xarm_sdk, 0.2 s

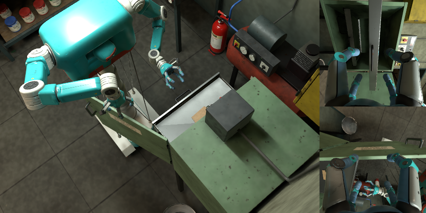R 447 -110 254, 0 0 -100, -89 45 0, 86, tips 0 -50 123, 49 0 123, 0 50 123, -49 0 123. L 404 253 4, 100 1 0, -1 72 69, 80, tips 0 47 123, 46 0 123, 0 -47 123, -46 0 123. Camera 1061 -229 1479, -37 19 -91, 61 79 -8
right.set_servo_cartesian([447.4, -109.9, 254.1, -180.0, 0.3, -116.8])
right.set_gripper_position(581)
right.move_thumb(0.0, -49.6, 123.0)
right.move_index(49.3, 0.0, 122.9)
right.move_middle(0.0, 50.0, 122.9)
right.move_ring(-49.3, 0.0, 122.9)
left.set_servo_cartesian([404.3, 253.1, 4.3, 89.7, 46.1, 90.1])
left.set_gripper_position(541)
left.move_thumb(0.0, 46.9, 122.7)
left.move_index(46.4, 0.0, 122.8)
left.move_middle(0.0, -46.8, 123.2)
left.move_ring(-46.1, 0.0, 122.9)

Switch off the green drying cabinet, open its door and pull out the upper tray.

finish()
